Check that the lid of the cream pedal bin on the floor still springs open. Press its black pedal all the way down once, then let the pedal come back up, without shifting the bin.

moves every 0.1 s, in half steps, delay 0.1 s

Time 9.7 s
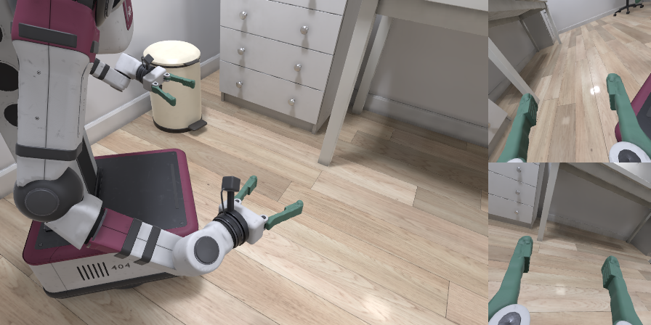C539 R530614371565510576576493436100e440583336 L465622486590520461459508409100e379575476

hold
E500490
E499466
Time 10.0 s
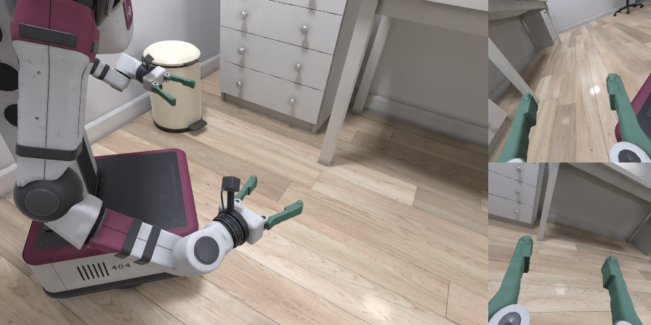C539 R530614371565510576576493436100e440583336 L465622486590520461459508409100e379575476

E498439
E498424
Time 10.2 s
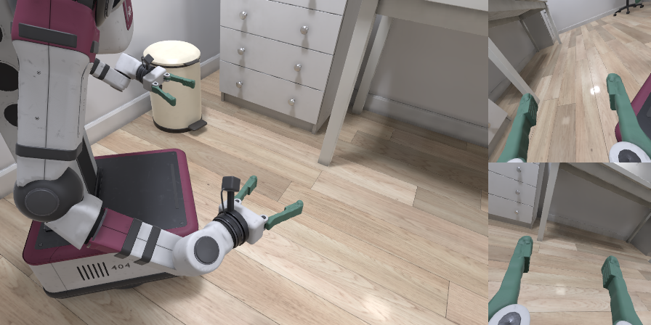C539 R530613371565510576576493436100e440583336 L465622486590520461459508409100e379575476

E498433
hold
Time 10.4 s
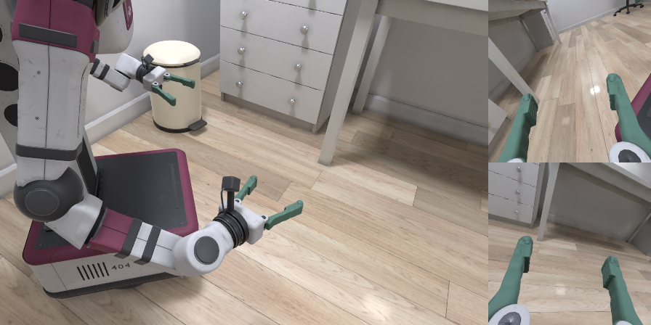C539 R530613371565510576576493436100e440583336 L465622486590520461459508409100e379575476

hold
hold
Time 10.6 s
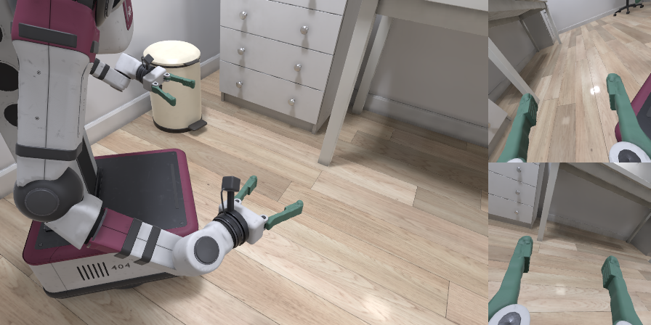C539 R530613371565510576576493436100e440583336 L465622486590520461459508409100e379575476

hold
hold
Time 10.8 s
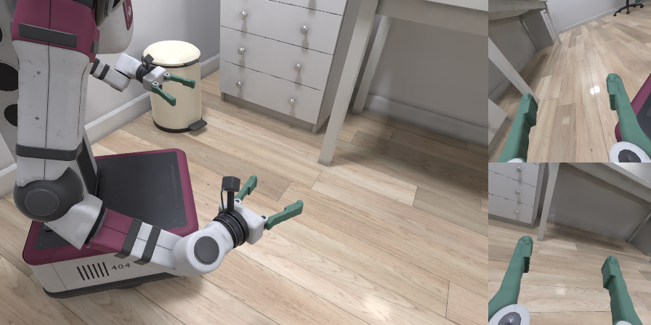C539 R530613371565510576576493436100e440583336 L465622486590520461459508409100e379575476

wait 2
L500498510501494504460
L501496520505486509460
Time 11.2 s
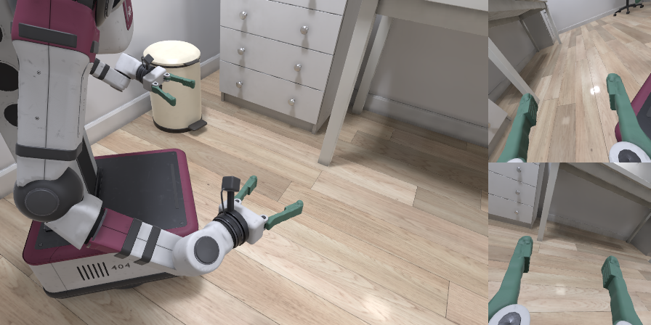C539 R530613371565510576576493436100e440583336 L465622486590520462460508409100e379575476

L501494533508480514460
L501492543509476518500
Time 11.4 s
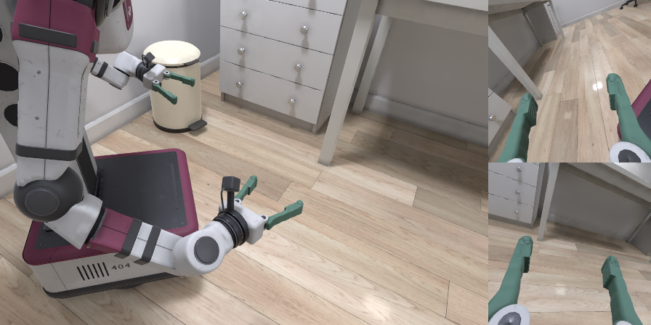C539 R530613371565510576576493436100e440583336 L465621489592525468465509407099e377574475

L497490552509474518460
L494488558507474517460
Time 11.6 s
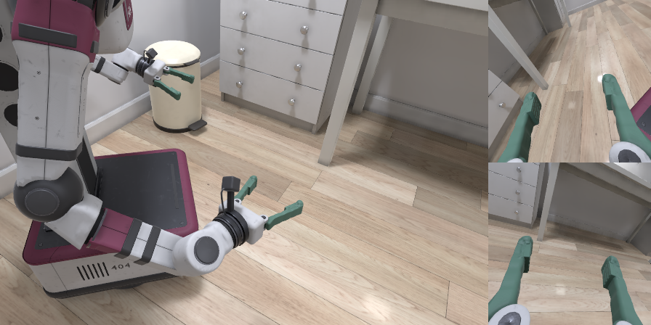C539 R530614371565510576576493436100e440583336 L465621494592532477473510404085e375572476

L491486565507472517460
L487486573509472518460
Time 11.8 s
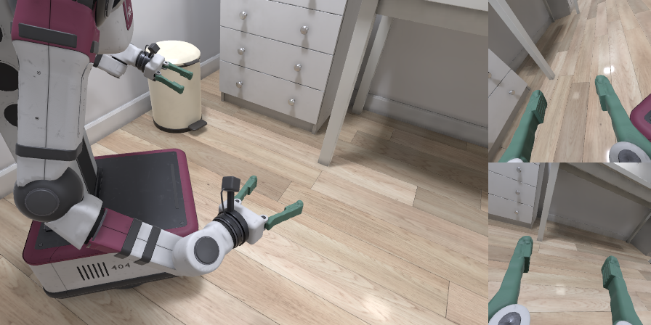C539 R530614371565510576576493436100e440583336 L464619500591539487482511402068e372569477

L482484582507472515460
L478482592506472515460
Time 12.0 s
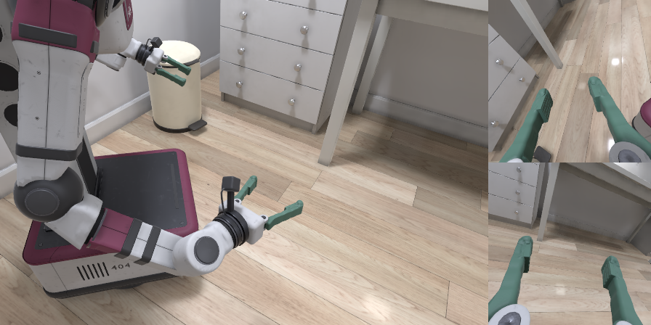C539 R530614371565510576576493436100e440583336 L463617509589545497491513401050e370565481

L474482593506474515460
L474482591506478513464
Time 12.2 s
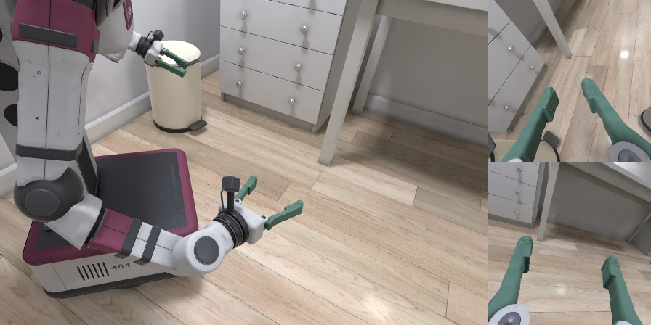C539 R530613371565510576576493436100e440583336 L460615519586550507499514401032e367561487

L480486572502482511500
L486492548501486506500
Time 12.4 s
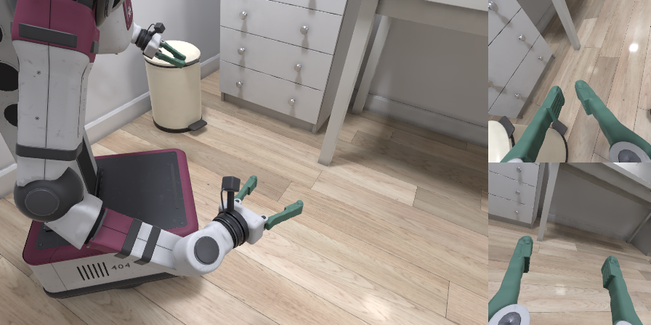C539 R530613371565510576576493436100e440583336 L457613528583555513505515401014e366555494

L492498525
hold
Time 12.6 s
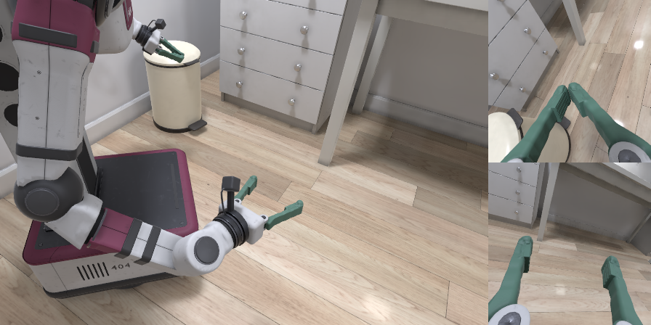C539 R530614371565510576576493436100e440583336 L456613532581556516509515402000e366552497

L500500502
hold
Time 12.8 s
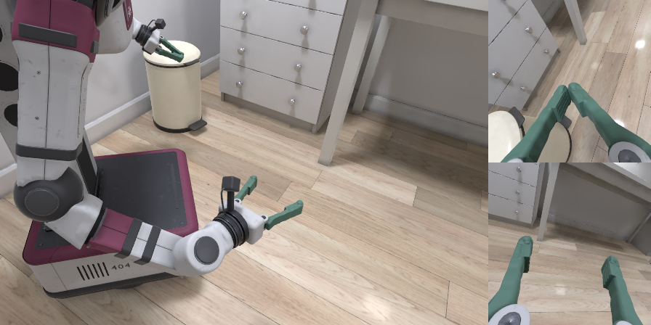C539 R530613371565510576576493436100e440583336 L456613533581556517510516402000e366552497

hold
hold
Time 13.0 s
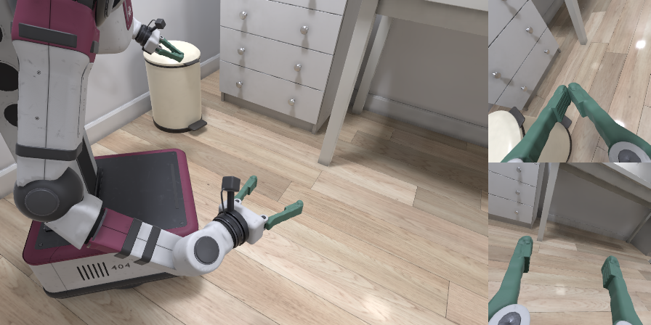C539 R530613371565510576576493436100e440583336 L456613533581556517510516402000e366552497

L503500509500496500500
L508502526496484501500
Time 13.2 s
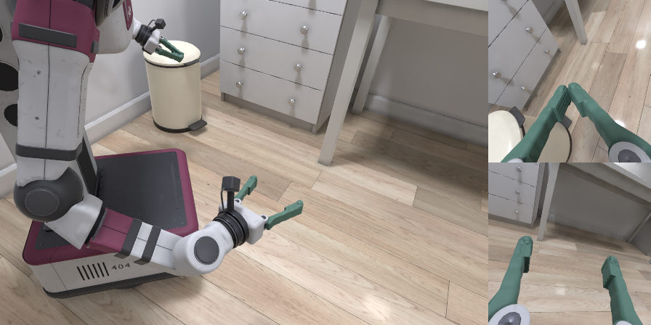C539 R530613371565510576576493436100e440583336 L456613533581556518510516402000e366552497

L513506545490468500500
L514512563486454500500
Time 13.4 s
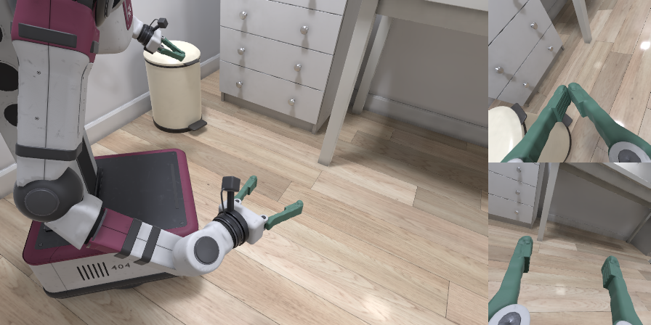C539 R530613371565510576576493436100e440583336 L457613537579557523518514403000e366553498

L512516573480442499500
L508520574474434500500
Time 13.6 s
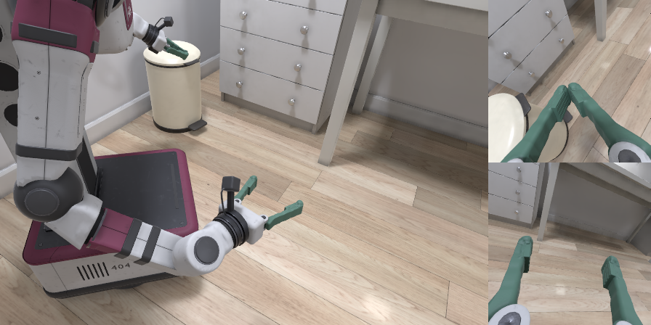C539 R530613371565510576576493436100e440583336 L458615544574558533536507407000e369556499

L501526565469432501500
L497530550469434501500
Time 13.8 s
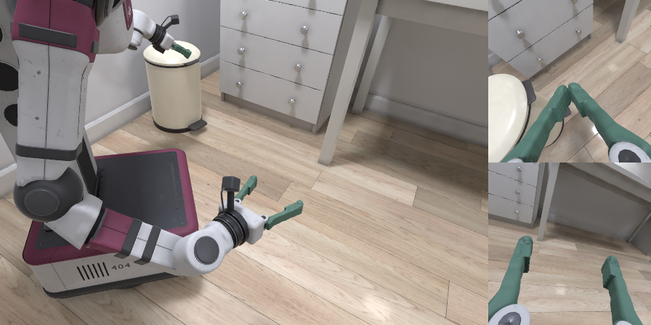C539 R530613371565510576576493436100e440583336 L459617552565562544558498418000e373560500

L496530534471438501500
L495526519473448503500
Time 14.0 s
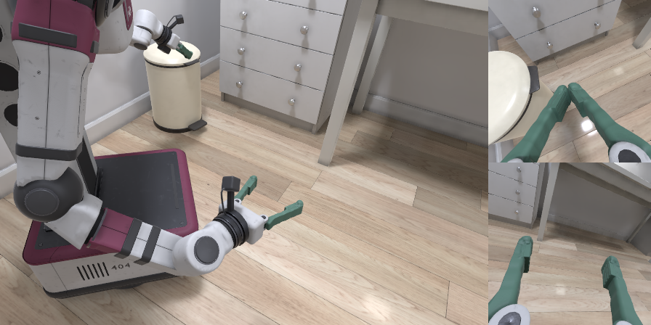C539 R530613371565510576576493436100e440583336 L459620557553568551575489435000e377564502

L497520508479462505500
L500512502487476502500
